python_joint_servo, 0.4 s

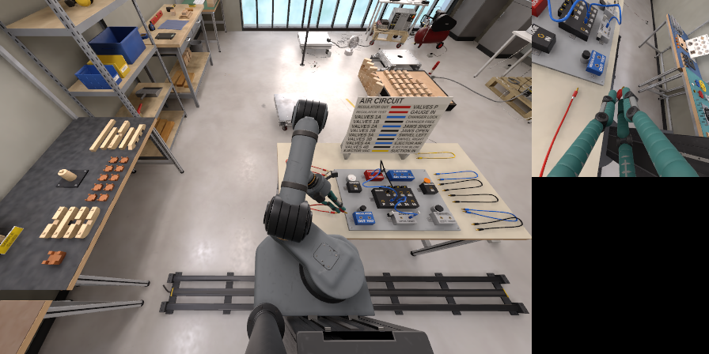R joints -46 60 61 131 -107 60 -86, 325 -167 221, -31 -72 -62, -33 -53 78, 15. Torso joints 983. Base. Head 0 57. Camera 10 169 971, 54 0 -84, 0 -100 0
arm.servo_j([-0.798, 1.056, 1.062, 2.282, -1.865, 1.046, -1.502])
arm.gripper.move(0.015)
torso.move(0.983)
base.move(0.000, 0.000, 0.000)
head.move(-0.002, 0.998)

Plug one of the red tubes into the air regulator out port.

arm.servo_j([-0.723, 1.248, 0.842, 2.377, -1.988, 0.792, -1.379])
arm.gripper.move(0.000)
